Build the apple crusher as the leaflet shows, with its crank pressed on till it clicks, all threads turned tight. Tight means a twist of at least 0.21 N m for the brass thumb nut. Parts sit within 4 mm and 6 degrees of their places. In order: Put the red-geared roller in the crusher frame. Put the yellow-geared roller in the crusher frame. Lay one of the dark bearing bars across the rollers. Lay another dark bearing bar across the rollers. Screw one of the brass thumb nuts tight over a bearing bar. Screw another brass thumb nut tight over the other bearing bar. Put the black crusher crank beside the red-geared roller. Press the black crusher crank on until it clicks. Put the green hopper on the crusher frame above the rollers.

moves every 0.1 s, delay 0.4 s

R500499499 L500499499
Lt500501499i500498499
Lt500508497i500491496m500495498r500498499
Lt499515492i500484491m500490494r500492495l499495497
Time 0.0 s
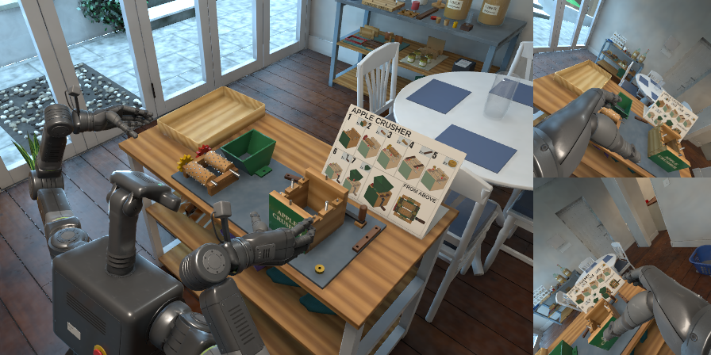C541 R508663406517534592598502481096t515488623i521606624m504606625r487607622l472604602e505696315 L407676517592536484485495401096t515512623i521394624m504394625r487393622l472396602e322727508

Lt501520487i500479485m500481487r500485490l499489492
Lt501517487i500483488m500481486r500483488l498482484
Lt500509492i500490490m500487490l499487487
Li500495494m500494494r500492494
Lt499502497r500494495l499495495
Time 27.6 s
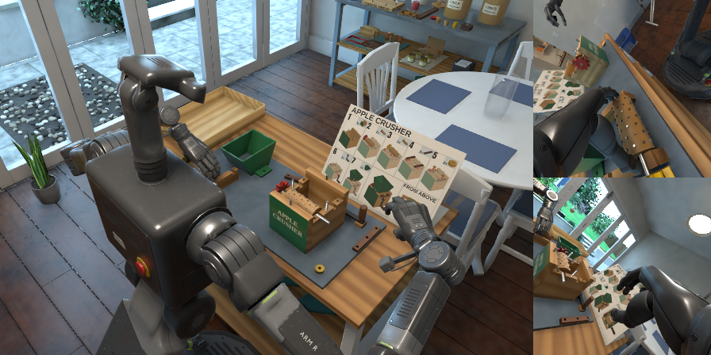C541 R579694435501577564481438576035t515522625i524572625m506572625r490540567l479539560e540696331 L440743545516597516428500570096t515524616i521382617m505382618r487381614l472386595e358701510

Lt500496503i500506504m500504504r500504503l500505504
Lt500497502i500501500m500505503r500505503l500507505
Lt500502499m500505503r500505503l500507504
Lm500506503r500505503
Lm500505503r500505503
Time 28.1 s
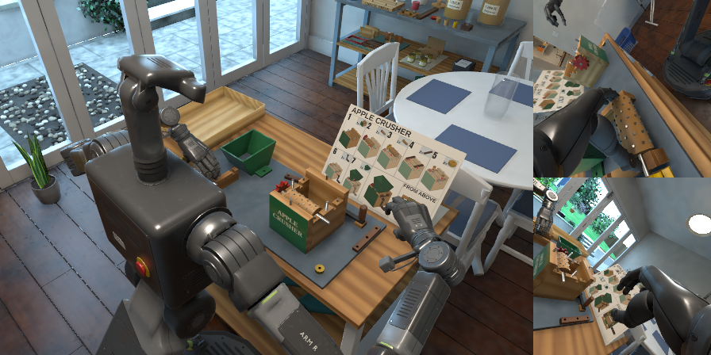C541 R579694435501577564481438576035t515522625i524572625m506572625r490540567l479539560e540696331 L440743544516597516428500570096t515522618i521387620m504385620r487385617l472391599e358701510

Lt500499500i500499500m500501500l499497499
Lt500488504i500504502m500503500r500502501
Lt500478506i499510503m500506500
Lt501473506i499513504m500509501
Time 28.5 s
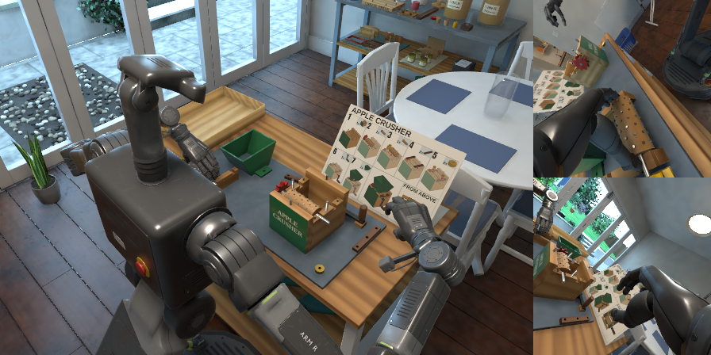C541 R579694435501577564481438576035t515522625i524572625m506572625r490540567l479539560e540696331 L440743544516597516428500570096t515523618i521387620m504390624r488390620l472398603e358701510

L501500500t500478505i499514504m500512502
Li500516505m500514502
Lt500481504
hold
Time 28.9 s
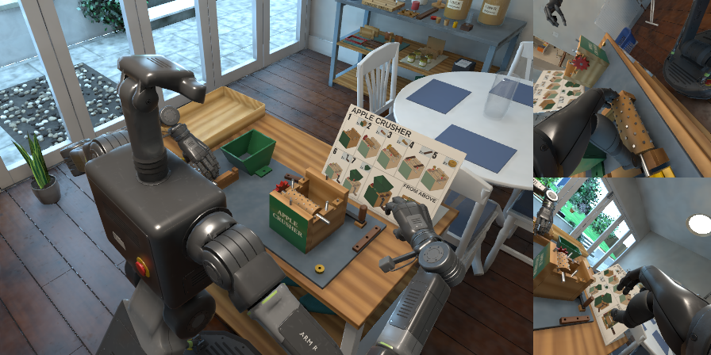C541 R579694435501577564481438576035t515522625i524572625m506572625r490540567l479539560e540696331 L440743545516597516428500570096t515515620i521387620m504389623r487393622l472395602e358701510

hold
R499501502500499501500 L500493501
R499504504500498503500 L500484501
R498508506499496504500 L501474501
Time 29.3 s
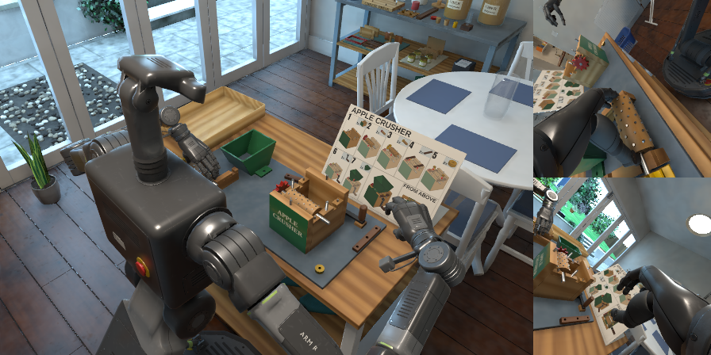C541 R579694435501577564481438576035t515522625i524572625m506572625r490540567l479539560e540696331 L440743544515597517428499570096t515515621i522388620m504389623r487393622l472395602e358701510

R497512506499495506500 L501466500t498481503
R496513506500495506500 L503457499
R496512506500496506500 L508453496
R497509505500496505500 L522458490t497483502m500516502
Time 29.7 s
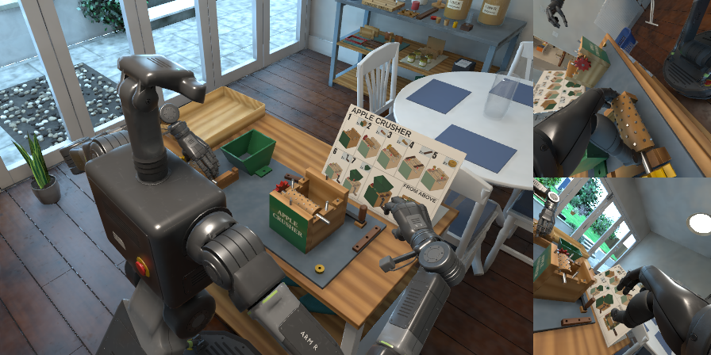C541 R578695436497577563481437576035t515522625i524572625m506572625r490540567l479539560e540697332 L440738545515597516428500570096t516515621i522388620m504389623r487393622l472395602e357699511

R498506504 L536467483
R499503502500499502500 L545471479e530500524
L546472478t496485502i499518506
L548473477499501499500
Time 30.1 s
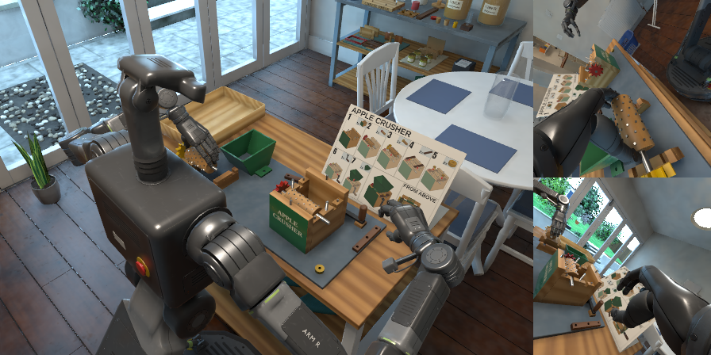C541 R576700439487577563482436575035t515522625i524572625m506572625r490540567l479539560e541700336 L444721543516597516428500570096t516514622i522386619m504388623r487393622l472395602e358692517

L548474477
L549478477
L549482477t495486502i500520506m501518503
L550488476
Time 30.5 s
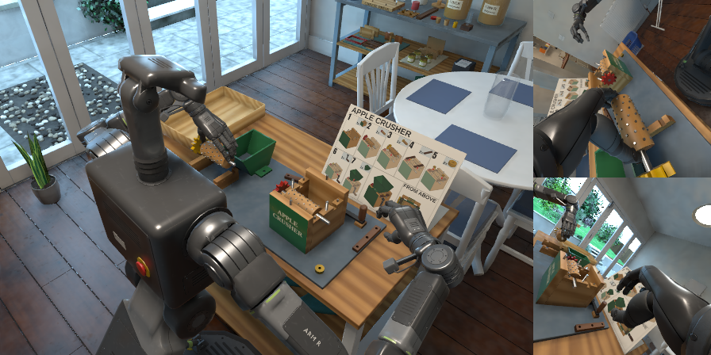C541 R575701439485577562482436575035t515522625i524572625m506572625r490540567l479539560e542700337 L462711534515598516429500570096t516514622i521386619m504387623r487393622l471395602e373694526

L551492475500501499500
L551496475
L551497475
L550498475
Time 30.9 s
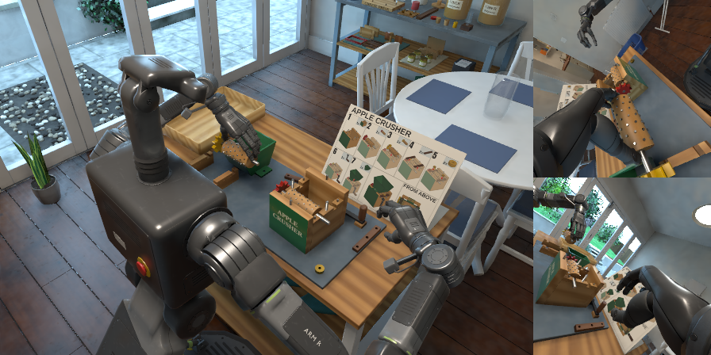C541 R576701439485577562482436575035t515522625i524572625m506572625r490540567l479539560e542700337 L482704524515598515429500570096t515515621i522387620m505388623r487393622l471395602e395697532

R499499500 L551498475500501499500t498485502i499517505
L550498476
L550497476
L550498475
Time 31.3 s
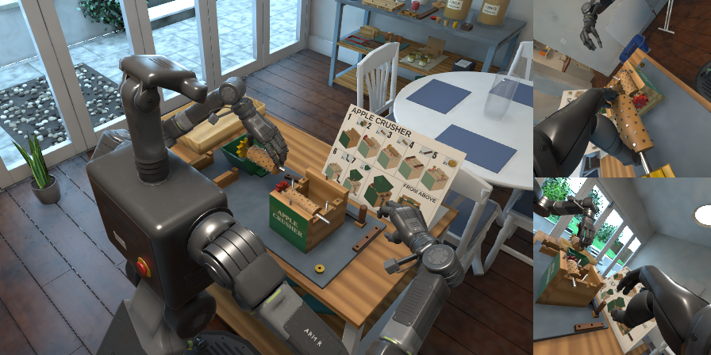C541 R576701439485577562482436575035t515522625i524572625m506572625r490540567l479539560e542700337 L503704514516598515430500571096t514515621i522387620m505388623r487393622l471395602e418699531

L548499476
L540508480500501499500
L529516486t498486502i499519505m499517502
L515520493
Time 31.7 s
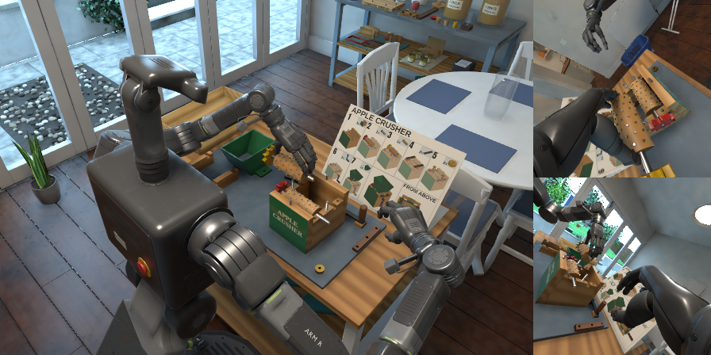C541 R576701439485577562482436575035t515522625i524572625m506572625r490540567l479539560e542700337 L524703504516598515430500572096t515515621i522387620m505388623r487393622l471395602e438697527

L504518498
L498511501
hold
hold
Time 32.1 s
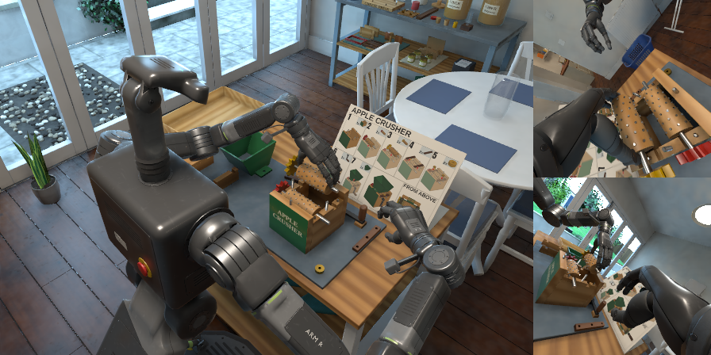C541 R576701439485577562482436574035t515522625i524572625m506572625r490540567l479539560e542700337 L538709497516598515431500572096t515515621i522387620m504388623r487393622l471395602e448697521

hold
hold
Lt498486502m500518503
hold
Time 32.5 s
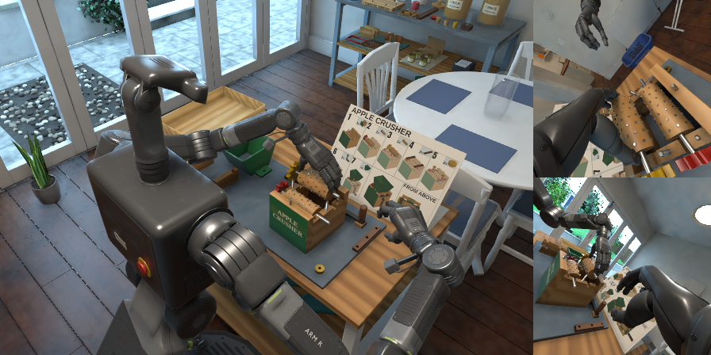C541 R576701439485577562482436575035t515522625i524572625m506572625r490540567l479539560e542700337 L537713497517598515431501572096t515515621i522388620m504388623r487393622l471395602e447699520

hold
hold
hold
R497498500 L497497499
hold
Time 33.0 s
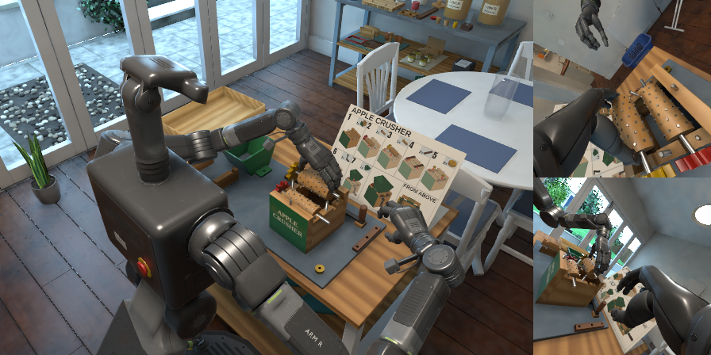C541 R576701439485577562482436574035t515522625i524572625m506572625r490540567l479539560e542700337 L537713497517598515431501572096t516515621i522388620m504389624r487393622l471395602e447699520

R497498500
hold
hold
L499504501501500500500
L499511501502500500500
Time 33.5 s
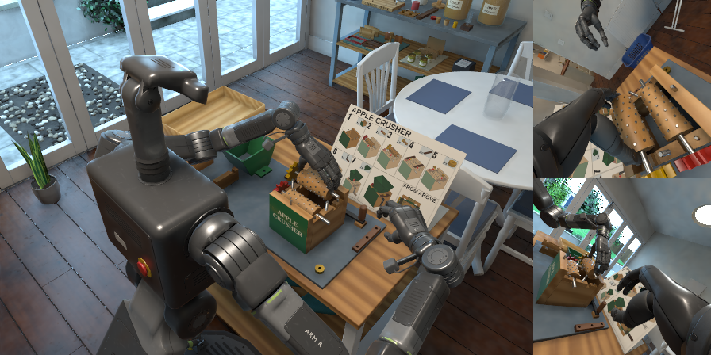C541 R575701439485577562482436574035t515522625i524572625m506572625r490540567l479539560e542700336 L537712497517598515431501572096t516515621i522388620m504389624r487393622l471395602e446699520

L498517501
L498517500
L498514500t497485502
L498512499
L498510499
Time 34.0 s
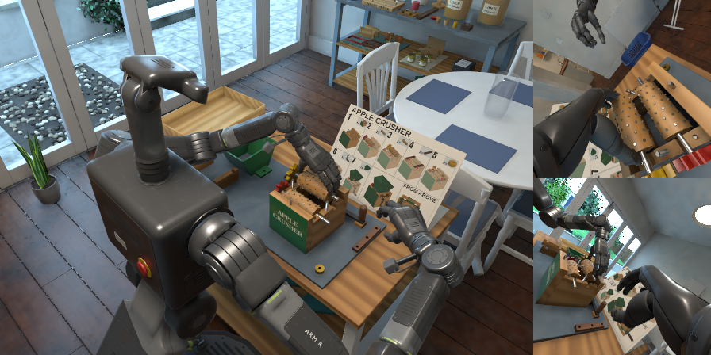C541 R575701439485577562482436574035t515522625i524572625m506572625r490540567l479539560e542700336 L537717498516597516431500572096t516515621i522388620m504389624r487393622l471395602e445701520

L497509499
Lt504485502i498519505
hold
R500499501 L499507501
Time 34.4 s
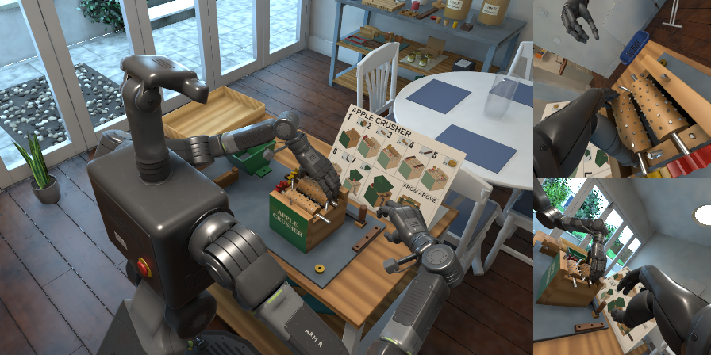C541 R575701439485577562482436574035t515522625i524572625m506572625r490540567l479539560e542700336 L537721498517597517431499572096t511515621i522388620m504388624r487393622l471395602e444703519

Lt507486503
hold
hold
L498498501497499500500t507485503i497520505m499518502
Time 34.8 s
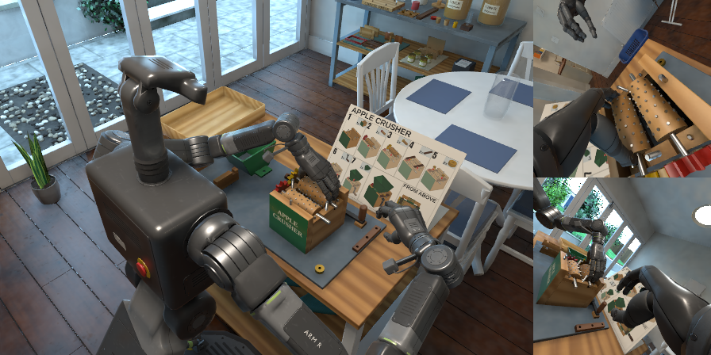C541 R575701439485577562482436574035t515522625i524572625m506572625r490540567l479539560e541700336 L537722497516597518431498572096t511513621i522387620m504388624r487393622l471395602e444703519

L498492502496499500500
L498486501t507485503m499519503r500498499
L497483500497498499500
L497487499
Lm500517502r500501500
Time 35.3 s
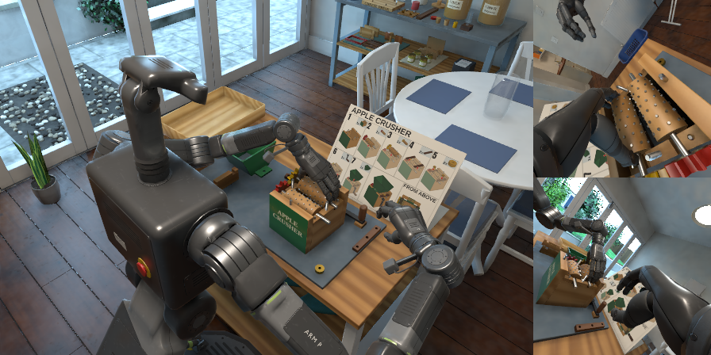C541 R575701439485577562482436574035t515522625i524572625m506572625r490540567l479539560e542700336 L537722498515597517431498573096t512514621i522388620m504388624r487393622l471395602e445703519

L498497499
Lt500485503m501516502
hold
hold
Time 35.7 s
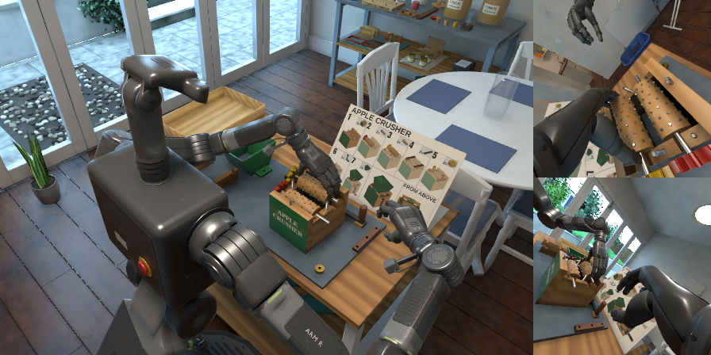C541 R575701439485577562482436574035t515522625i524572625m506572625r490540567l479539560e541700336 L537718498516598515431500572096t517515621i520388620m503389624r487391621l471395602e445701520

L499498500
L500499501500500499500t498484503
L501501501
L500504500501500499500
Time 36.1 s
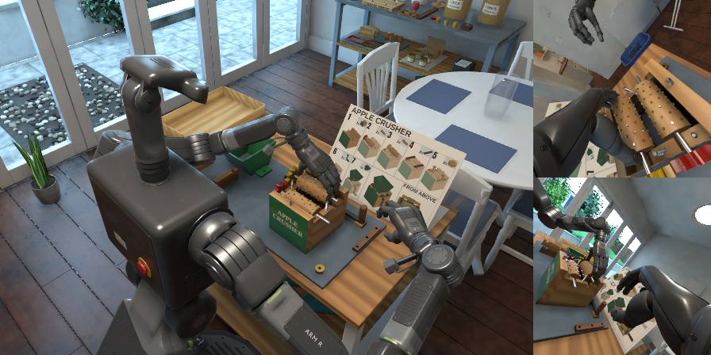C541 R575701439485577562482436575035t515522625i524572625m506572625r490540567l479539560e541700336 L537718498515598514431500572096t517516621i520388620m504389624r487392621l471395602e445701520

L498504499t497484502i500519505
L496502498
L496501498
L496501498t495485502i501520506
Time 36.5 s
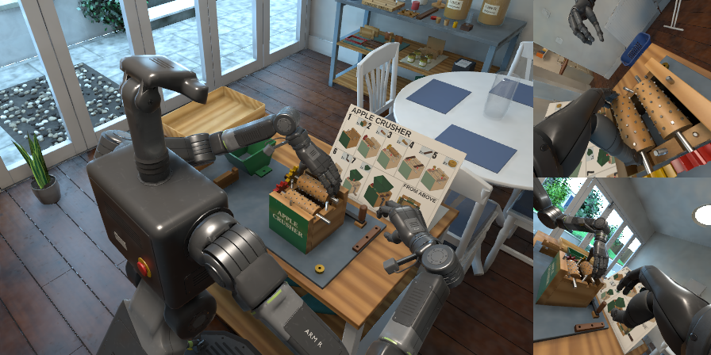C541 R575701439485577562482436574035t515522625i524572625m506572625r490540567l479539560e541700336 L538719498516598514431501572096t518516621i520388620m504389624r487392621l471395602e445702519

L497503499
L498505499
L499505500
L499504500
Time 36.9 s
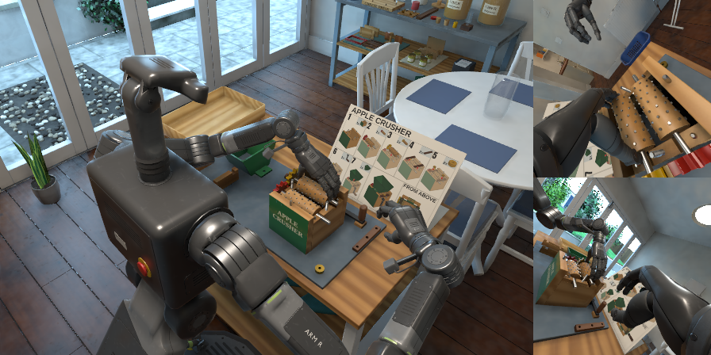C541 R575701439485577562482436574035t515522625i524572625m506572625r490540567l479539560e541700336 L537720497517597515431500572096t518515621i521388620m504389624r487392621l471395602e444703519

L499503500
L498501500
L498500500
hold
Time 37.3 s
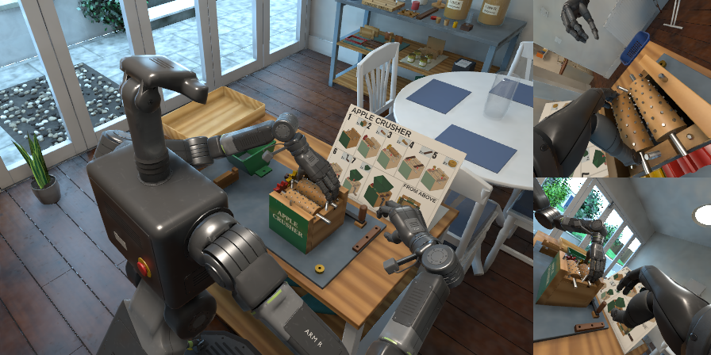C541 R575701439485577562482436574035t515522625i524572625m506572625r490540567l479539560e541700336 L537723497516597515431500572096t516515621i522387620m504389624r487392621l471395602e443704519

hold
hold
L500499499t497489502i500516505m500513502
L500498498t499496501i500505502m500504501
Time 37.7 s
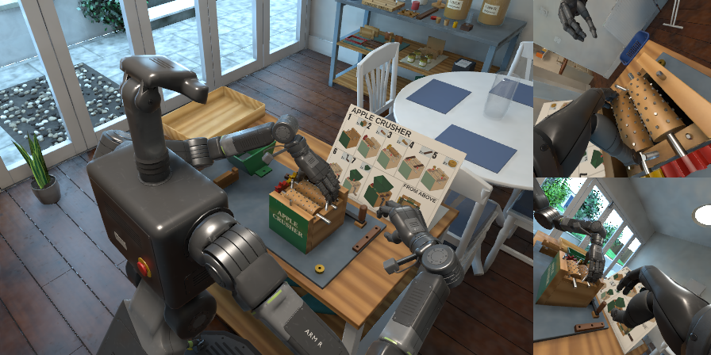C541 R575701439485577562482436574035t515522625i524572625m506572625r490540567l479539560e541700336 L537724497516597515431500572096t516515621i522387620m504389624r487392621l471395602e443705519

L500498498t500501500i500499500m500499500r500499500
Lt500501499i500499499m500499499r500498499l500498499
Lt500501499i500499499m500499499r500497498l500497498
Lt500501498i500499498m500498498r500497498l500497498
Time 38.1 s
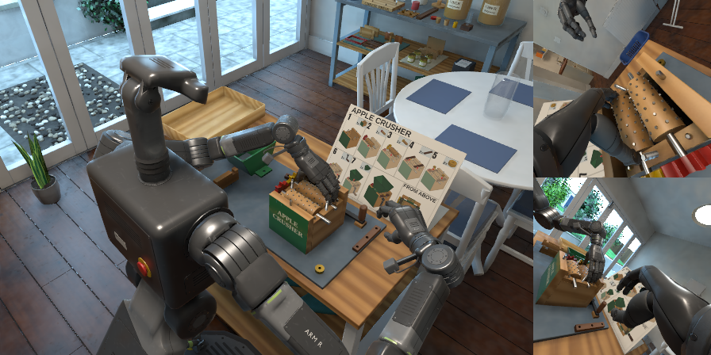C541 R575701439485577562482436574035t515522625i524572625m506572625r490540567l479539560e541700336 L537724497516597515431500572096t516515621i522387620m504388624r487392621l471395602e443705518

Lt500503498i500497498m500497498r500497498l500497498
Lt500503498i500498499
Li499500501m500497498r500495497l500495497
Lt499502499i499502501m500499498l500496496
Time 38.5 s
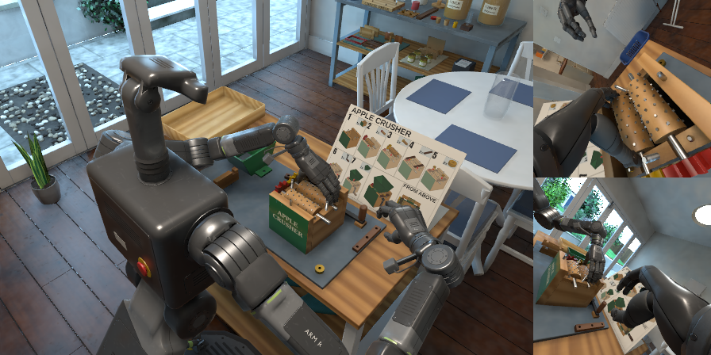C541 R575701439485577562482436574035t515522625i524572625m506572625r490540567l479539560e542700336 L537724497516597515431500572096t516517620i522385618m504386623r487390620l472394601e444704518

L499496500t499504498i499500500m500498497r500494497l501495496
L499489500t499503498
L499480500l500496496
L498473500
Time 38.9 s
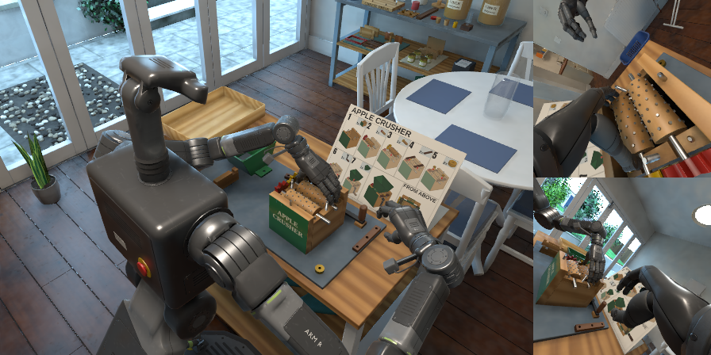C541 R575701439485577562482436574035t515522625i524572625m506572625r490540567l479539560e542700336 L537724497517597515431500572096t516521618i522383618m504383620r487386617l472390599e444705518

L495470504
L489470510l499497498
L486477514
L486485513
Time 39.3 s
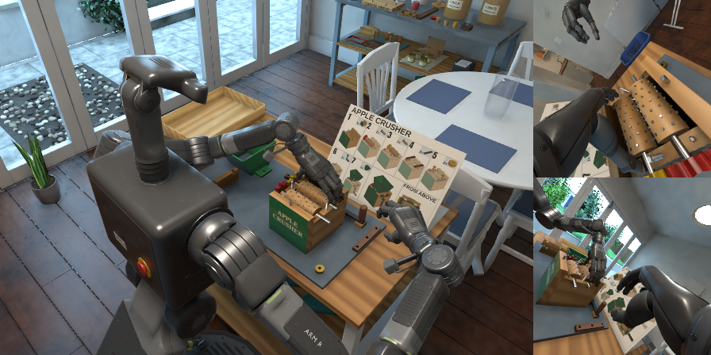C541 R575701439485577562482436574035t515522625i524572625m506572625r490540567l479539560e542700336 L537719497517597515431500572096t515524616i521383617m504381618r487381615l473387596e445702519

L490492509
hold
hold
L499499500
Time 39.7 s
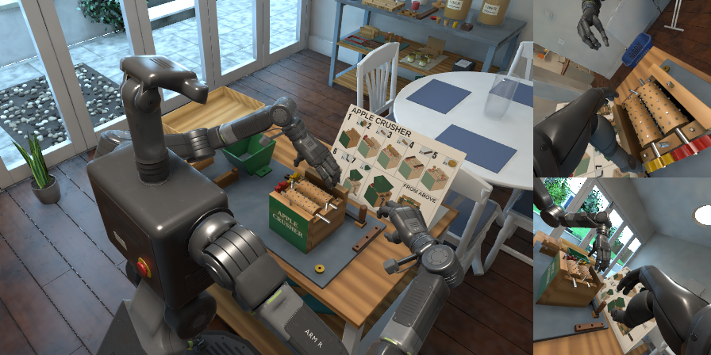C541 R575701439485577562482436574035t515522625i524572625m506572625r490540567l479539560e542700336 L534709501517597515431501572096t515524616i521383617m504381618r487381615l472385594e444698523

hold
hold
hold
Lt500499501i500501501m500501501r501502500
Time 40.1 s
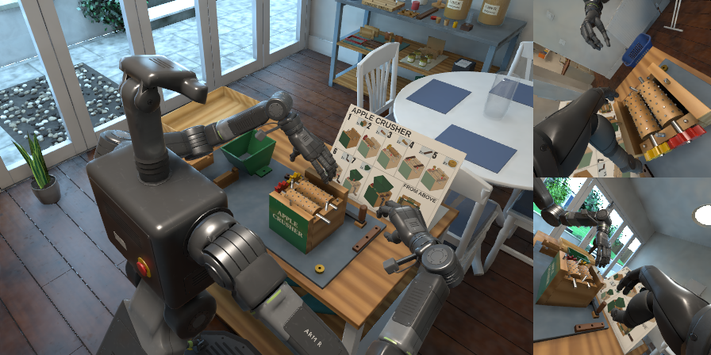C541 R575701439485577562482436574035t515522625i524572625m506572625r490540567l479539560e542700336 L532708502517597515431500572096t515524616i521383617m504381618r487381615l472384594e443697524

Lt500496504i501505504m500504503r500523504l501508506
Lt502492506i502509506m501508505r501561492l503538513
Lt503490506i502510506m502510506r502572464l506569495
Lt500492503m502508504r502549452l506565463
Lr502518465l504535455
Lm500502501r501503486l501508473
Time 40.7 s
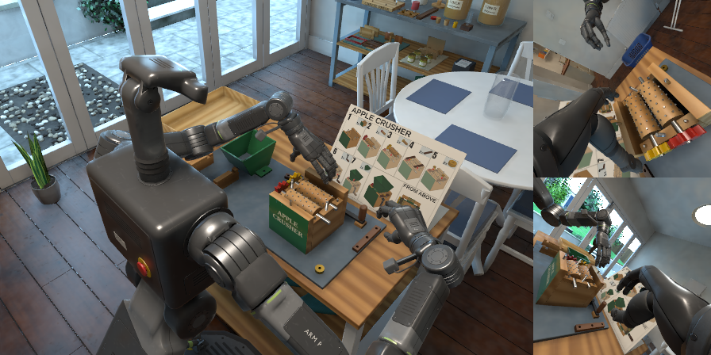C541 R575701439485577562482436574035t515522625i524572625m506572625r490540567l479539560e542700336 L532708502516597515431500572096t515522618i522385620m504384620r487396618l472390598e443697524

Lt499500500l500500491
Lr500500495l501500496
hold
Lr500500498
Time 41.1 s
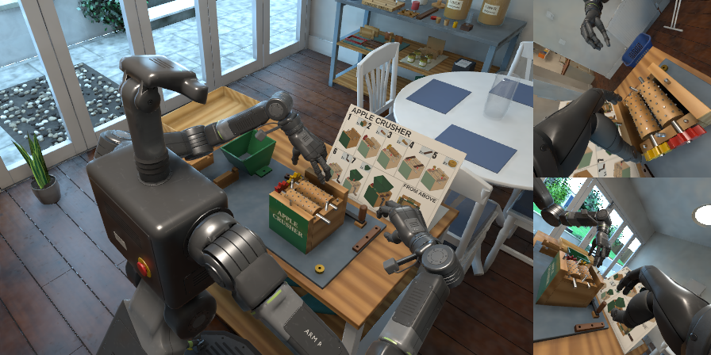C541 R575701439485577562482436574035t515522625i524572625m506572625r490540567l479539560e542700336 L532708502516597515431500572096t516512623i523394624m506393625r490459572l478461565e443697524

Lr500500499
Rt500501500i500499500m500499500 Lt500497501i501503501m500501500
R499500501499499499500t500504500i500498500r500500499l500500499 L499499502499498500500t500488502i500510501m500506500
R499501503t500509498i499496499m500496499r500500498l500500498 L499499506499495500500t500483501i500515501m500512500
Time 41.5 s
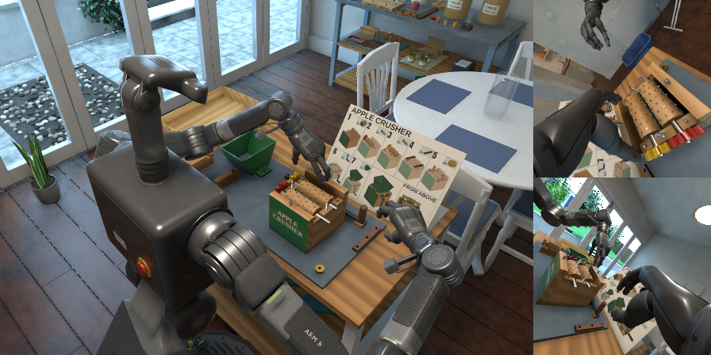C541 R575701439485577562482436574035t515522625i524572625m506572625r490540567l479539560e542700336 L532708502516597515431500572096t515513623i523394624m506393625r490460567l479461560e443697524

R499503506497498499500t500501500i500499500m500499500r500500499l500500499 L498499512498490499500t500486501i500513500m500512500
R499505508496497498500t500498500l500500501 L498499517497486499500t500489500i500511500m500512500
R500508511495495497500r500500501l500500501 L498499522496482499500t500488500i500512500m500512500
R500510514494494496500 L498499524496480499500t500487500i500512500m500512500
R500512516493494495500 L498499524496480499500t500488500i500512500m500512500
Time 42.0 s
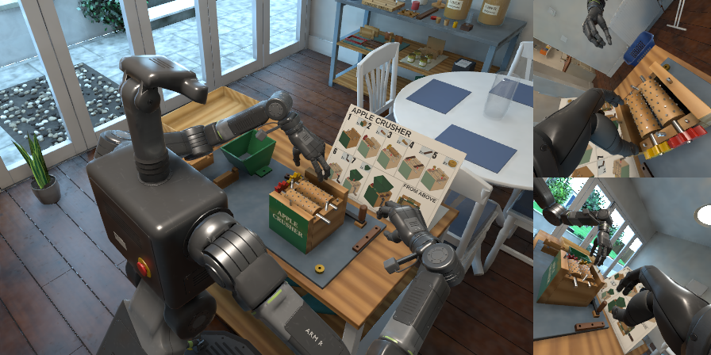C541 R575702440484578561480437575026t515528624i523569625m506569625r490540565l479539559e543700338 L532708504516598515426502567075t515497624i523409625m506404625r490460567l479461560e442698524

R500512517492494495500 L499499524496480499500t500490500i500510500m500512500
R500513518492493495500 L499499525496479500500t500498500i500505500m500511500
R500513518492493495500 L498499525496479500500t500498500i500503500m500505500
R499513518493493495500 L498499524496480499500t500498500i500502500r500500499
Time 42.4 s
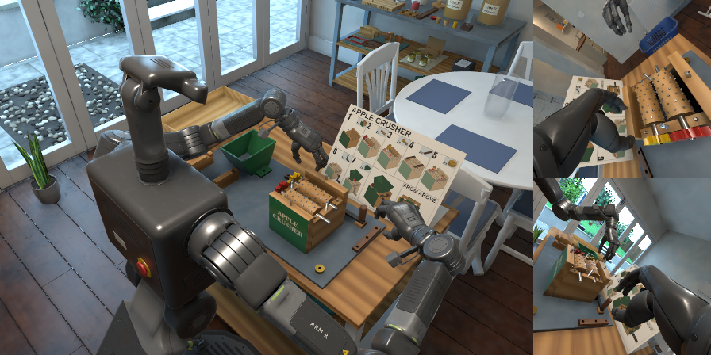C541 R576707445484583553471445578031t515524624i524570625m506570625r490540566l479539560e547700344 L532708513513598513411506545047t515483625i523423625m506419625r490460567l479461560e438699525

R499513518492493495500 L498500523496480499500t501488498i500507499m500504499r500500497l500500498
R499513518492493495500 L498503521496480499500t500497500i500502500m500502500r500500499l500499500
R500513518492493495500 L498506520497480499500t500501500i500499500m500501500l500500501e499507495
R500513517492493495500 L498511517497480499500r500500501
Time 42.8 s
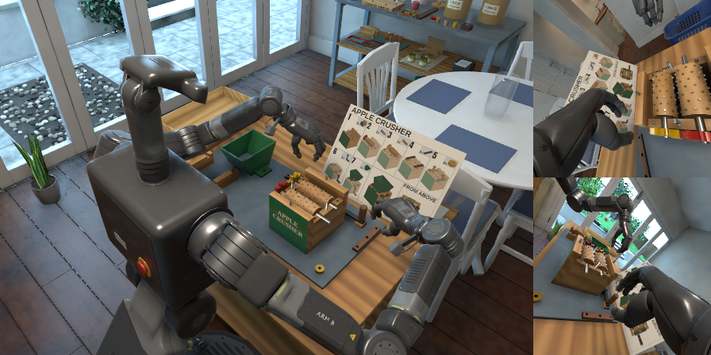C541 R577713452485590542460456581031t515524624i524570625m506570625r490540566l479539560e552700355 L532708523510599510402508517035t515479625i523429625m506428625r490460567l479461560e436699526

R500513518492493495500 L498515514496479499500
R499513518492493495500 L498518512496480499500
R499513518493493495500 L498519512496480500500
R499513518492493495500 L499520511496480500500
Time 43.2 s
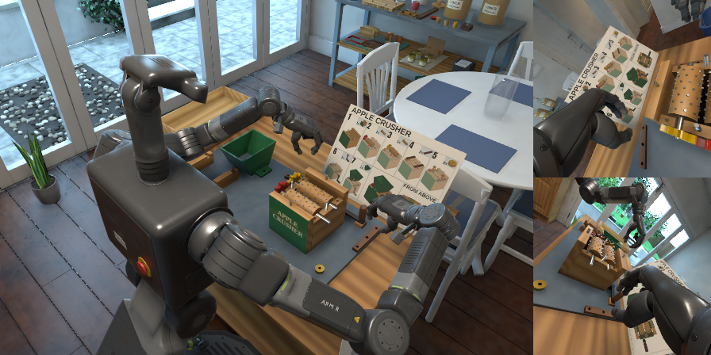C541 R577719459487595530450468580031t515524624i524570625m506570625r490540566l479539560e555699366 L532710531508599508401509489030t515476624i523431625m506430625r490460566l479461560e435702524

R499514518492493495500 L499521510496479499500
R499514518492493495500 L499521510496479499500
R500514517493493495500 L498521511496480499500
R500514518493493495500 L498520511496480500500
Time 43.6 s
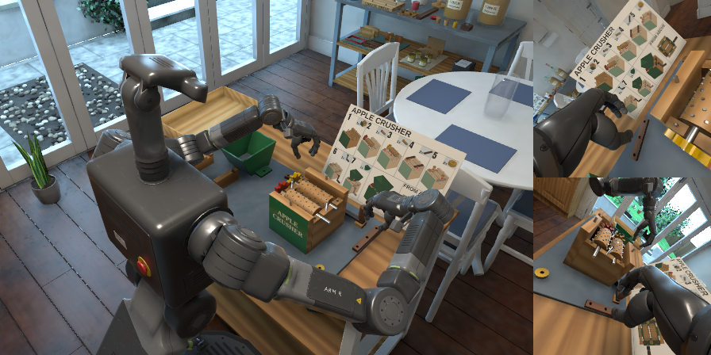C541 R578725465491598518440480578031t515524624i524570625m506570625r490540566l479539560e557698378 L532718536507600504408508461031t515476624i523430625m506430625r490460566l479461560e435706521

R499516518492494495500 L498521510496480500500
R499520514494495496500 L499520511497480499500
R499524508496497497500 L498521511497479499500
R499524503 L498522509497481499500
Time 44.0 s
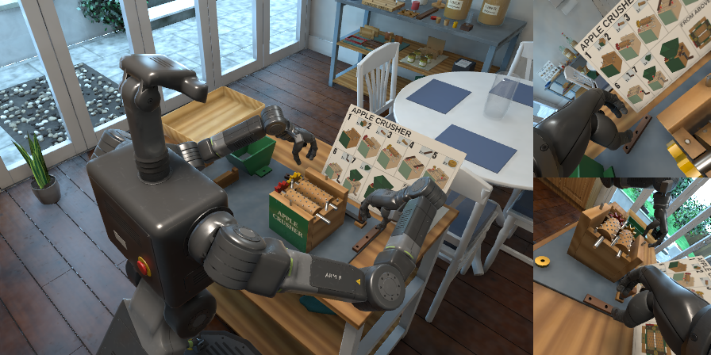C541 R578732472496600507432492573031t515524624i524570625m506570625r490540566l479539560e558695391 L531728540507600500423505436031t515476624i523430625m506430625r490460566l479461560e436710517

R498521501 L499524508497483500500
R499515500 L499524506498488500500
R499509500 L499522503499494500500
R499505500 L499516500
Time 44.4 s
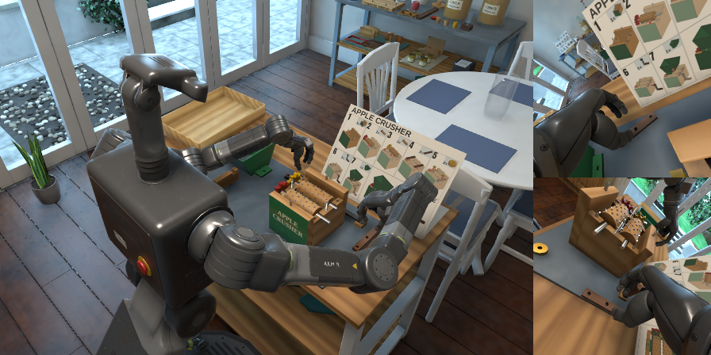C541 R578741476500600500428500570031t515524624i524570625m506570625r490540566l479539560e556695399 L531737545509600497445502417031t515476624i523430625m506430625r490460566l479461560e439714513

R499501499500499500500
hold
hold
hold
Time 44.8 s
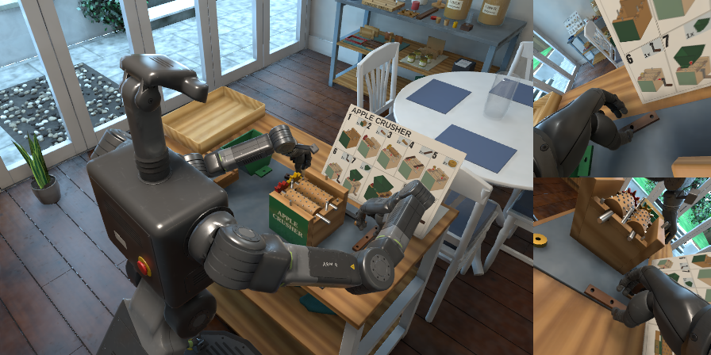C541 R579746476500600500428500570031t515524624i524570625m506570625r490540566l479539560e555697400 L531746546509599495454500411031t515476624i523430625m506430625r490460566l479461560e440716510

R498503500 L498504500
R498508500 L498509499
R498512499 L497513499
R499513499 L498514499499501500500
R499511499 L498513500
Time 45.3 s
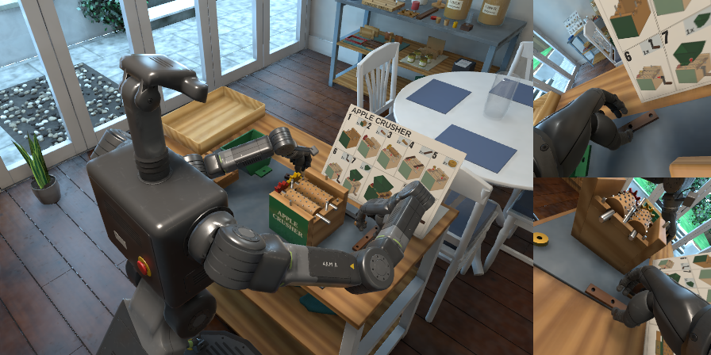C541 R579747476500600500428500569031t515524624i524570625m506570625r490540566l479539560e555697400 L531746546509599496454501411031t515476624i523430625m506430625r490460566l479461560e439716510

R499508500501500499500 L499509500
R499504500 L499505499
hold
hold
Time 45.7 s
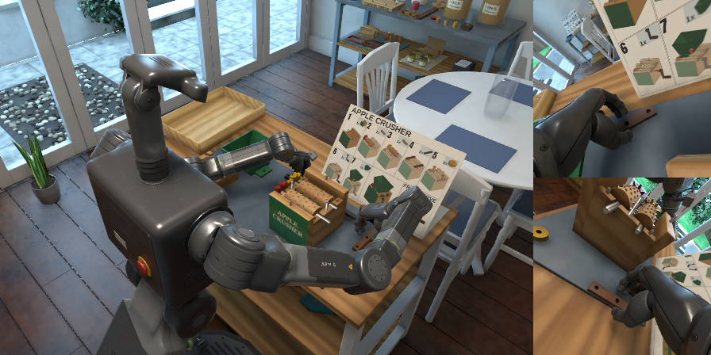C541 R578752476500600500428500569031t515524624i524570625m506570625r490540566l479539560e554699401 L531752546509599495453499412031t515476624i523430625m506430625r490460566l479461560e438718509

hold
Rt500503500i500497500m500497500 Lt500497500i500502500m500503500
Rt500505500i500495500m500495500 Lt500495500i500504500m500505500
Ri500495500 Lt500495500i500504500
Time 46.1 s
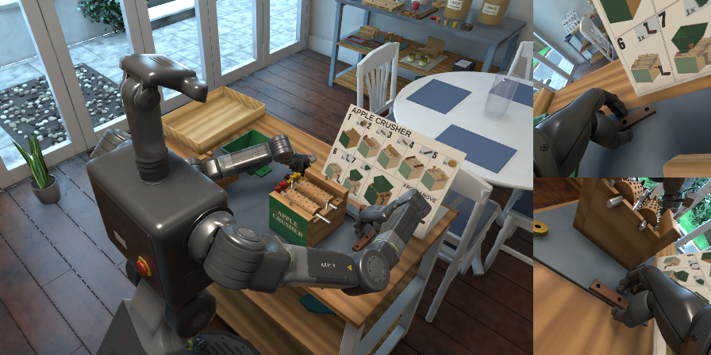C541 R578753476500600501428500569031t515524624i524570625m506570625r490540566l479539560e553699401 L531754546509599495453500412032t515476624i523430625m506429625r490460566l479461560e438718508

Rt500504500i500495500m500495500 Lt500495500i500505500m500505500
Rt500504500i500495500m500495500 Lt500496500i500505500m500505500
Ri500495500m500495500 Lt500496500i500505500m500505500
Rt500499500i500494500m500498500 Lt500496500i500502500m500506500
Rt500505499i499498499m500498499 Lt500501500i500499500m500506500
